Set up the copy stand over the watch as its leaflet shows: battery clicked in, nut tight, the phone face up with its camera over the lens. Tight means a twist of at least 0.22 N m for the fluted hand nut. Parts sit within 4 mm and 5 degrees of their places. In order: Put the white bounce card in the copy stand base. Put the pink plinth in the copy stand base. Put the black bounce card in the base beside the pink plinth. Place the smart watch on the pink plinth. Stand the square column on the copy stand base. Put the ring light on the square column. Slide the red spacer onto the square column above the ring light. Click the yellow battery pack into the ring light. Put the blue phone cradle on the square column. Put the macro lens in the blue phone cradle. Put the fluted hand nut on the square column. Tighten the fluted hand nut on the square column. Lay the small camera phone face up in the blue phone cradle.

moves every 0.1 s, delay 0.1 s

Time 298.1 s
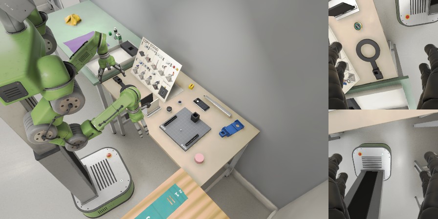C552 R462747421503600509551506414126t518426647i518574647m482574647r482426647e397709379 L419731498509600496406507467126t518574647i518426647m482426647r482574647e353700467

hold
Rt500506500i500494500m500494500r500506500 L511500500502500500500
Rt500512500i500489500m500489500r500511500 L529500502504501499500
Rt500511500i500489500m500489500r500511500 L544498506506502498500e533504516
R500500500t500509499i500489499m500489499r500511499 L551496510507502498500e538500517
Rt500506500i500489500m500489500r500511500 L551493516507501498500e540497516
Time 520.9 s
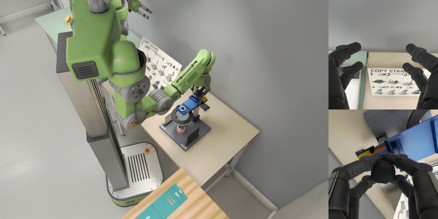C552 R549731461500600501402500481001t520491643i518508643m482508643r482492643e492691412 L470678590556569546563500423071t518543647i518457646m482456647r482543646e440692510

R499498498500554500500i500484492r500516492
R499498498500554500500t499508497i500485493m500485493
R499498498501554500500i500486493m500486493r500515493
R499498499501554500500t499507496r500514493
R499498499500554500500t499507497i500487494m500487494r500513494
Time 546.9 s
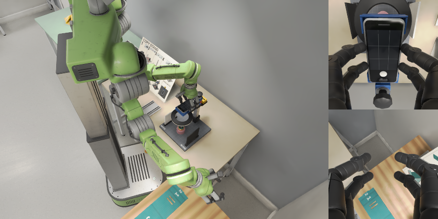C552 R546710320561579505507500400036t519474646i518526646m482526647r482474647e473691379 L532735446502600501438500579053t518535646i518466646m482467646r482535646e464697476

L501500498
hold
Lt500487498i500518496r500481496
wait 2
Lt500493499i500509498m500510498r500490498
Lt500500499i500501500m500501500r500500501
Lt500501500i500499500m500499500r500501500
Lt500501500i500498500m500498500r500501500
Lt500502500i500498500m500498500r500501500
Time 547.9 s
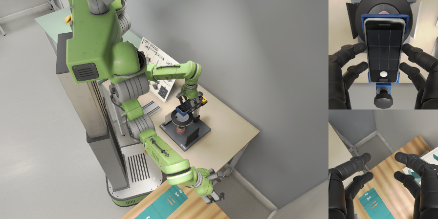C552 R546710320561579505507500400036t519474646i518526646m482526647r482474647e473691379 L532735445502600501438500579057t518537646i518465646m482465646r482538647e465697476

Lt500502500i500497500m500497500r500502500
Lt500506500i500494500m500494500r500505500
Lt500504500m500494500
Lr500503500
hold
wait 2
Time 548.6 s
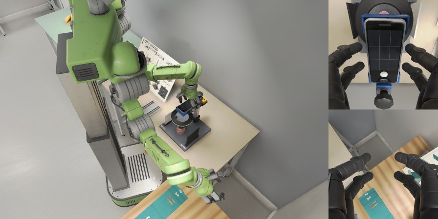C552 R546710320561579505507500400036t519474646i518526646m482526647r482474647e473691379 L532735445502600501438500579068t518542646i518459646m482459646r482542647e465697476

L497487502499500498500
L493473503498500496500
L484465507497500492500
L476464510496500489500
L474467511496500489500
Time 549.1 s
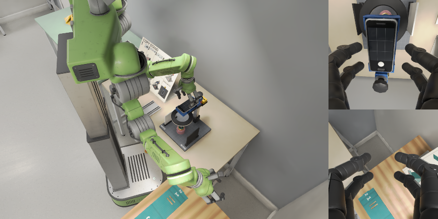C552 R546710320561579505507500400036t519474646i518526646m482526647r482474647e473691379 L529725447511599498439508578068t518542646i518458646m482458646r482542647e460694478

L478473510496500491500
L487484506498500495500
L495494503
hold
hold
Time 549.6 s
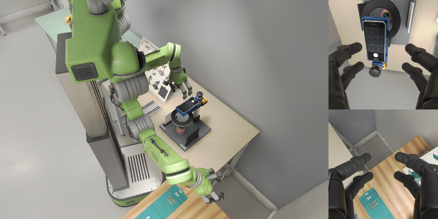C552 R546710320561579505507500400036t519474646i518526646m482526647r482474647e473691378 L522715450522597493440519578068t518542646i518458646m482458646r482542647e449694483

hold
hold
hold
hold
hold
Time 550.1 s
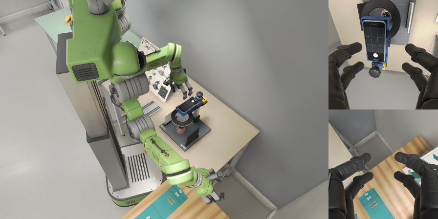C552 R546710320561579505507500400036t519474646i518526646m482526647r482474647e473691379 L522715450521597493440519578068t518542646i518458646m482458646r482542647e449694483

hold
hold
hold
hold
hold
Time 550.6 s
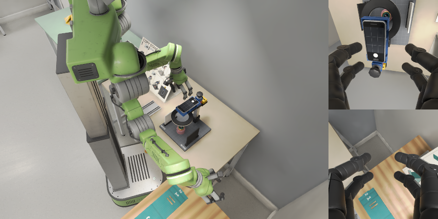C552 R546710320561579505507500400036t519474646i518526646m482526647r482474647e473691379 L522715450521597493440518578068t518542646i518458646m482458646r482542647e449694483

hold
hold
hold
hold
hold
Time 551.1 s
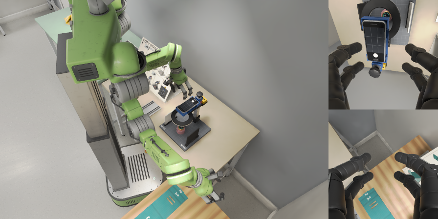C552 R546710320561579505507500400036t519474646i518526646m482526647r482474647e473691379 L522715450521597493440518578068t518542646i518458646m482458646r482542647e449694483

done
